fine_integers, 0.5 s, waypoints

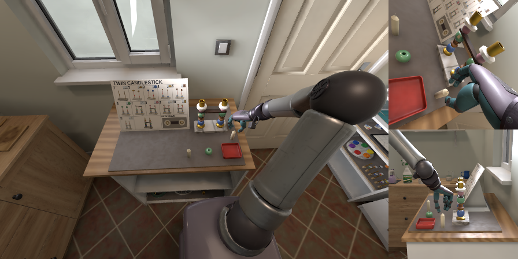R 515 -114 111, 0 0 -100, 69 72 0, 32, tips 15 24 124, 24 72 126, 6 70 125, -10 40 59, -22 40 53. Base. Head -4 52. Camera 17 147 753, 62 -4 -78, -7 -100 0
51509,-11372,11073,-11686,-29136,-61,3217,1469,2363,12407,2428,7175,12585,633,6985,12501,-988,4042,5940,-2177,3957,5336,0,0,0,-712,9006

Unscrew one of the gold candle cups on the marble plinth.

51051,-5571,18591,-14967,-27576,-34,4103,1469,1863,12407,2328,7475,12485,633,7485,12501,-982,4113,6546,-2087,3956,5903,-16,8,-1,-712,9004
